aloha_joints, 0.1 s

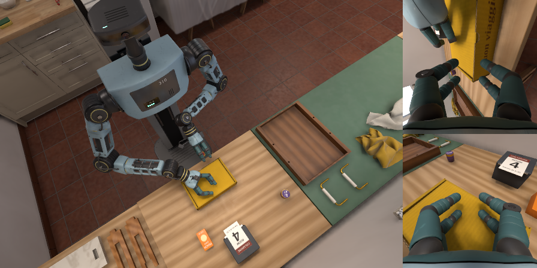R joints 16 31 -51 106 8 -35 117, 509 -13 103, 70 51 -50, 59 -80 0, 30, tips 18 -23 131, 19 23 131, -19 24 131, -19 -24 131. L joints -4 25 -64 127 -43 -80 67, 364 50 111, 82 0 -57, -57 0 -82, 36, tips 18 26 131, 19 -27 131, -19 -26 131, -19 26 131. Torso joints 751. Base. Camera 671 -71 1104, -39 16 -91, 54 84 -8
[-0.063, 0.440, -1.119, 2.214, -0.752, -1.393, 1.174, 0.33, 0.018, 0.026, 0.131, 0.019, -0.027, 0.131, -0.019, -0.026, 0.131, -0.019, 0.026, 0.131, 0.275, 0.534, -0.888, 1.858, 0.135, -0.611, 2.047, 0.27, 0.018, -0.023, 0.131, 0.019, 0.023, 0.131, -0.019, 0.024, 0.131, -0.019, -0.024, 0.131, 0.751, 0.000, 0.000, 0.000]

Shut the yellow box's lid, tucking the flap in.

[-0.066, 0.454, -1.111, 2.235, -0.748, -1.400, 1.167, 0.32, 0.018, 0.026, 0.131, 0.019, -0.026, 0.131, -0.019, -0.027, 0.131, -0.019, 0.026, 0.131, 0.274, 0.537, -0.896, 1.851, 0.127, -0.608, 2.061, 0.27, 0.018, -0.023, 0.131, 0.019, 0.023, 0.131, -0.019, 0.023, 0.131, -0.019, -0.023, 0.131, 0.750, 0.000, 0.000, 0.000]
